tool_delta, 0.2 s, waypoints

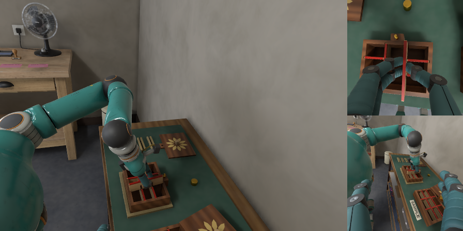R -139 359 191, 5 29 96, 96 -28 4, 126, tips 0 -75 146, 12 74 147, -12 74 147. L -24 540 510, 36 90 23, 35 10 -93, 0, tips 0 7 145, 12 -9 146, -12 -8 146. Base. Camera 1481, 5 50 87, 99 -11 0

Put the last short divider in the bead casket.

R500500500 L501500499500497500500t500480488i500516493m500517492 B500500500
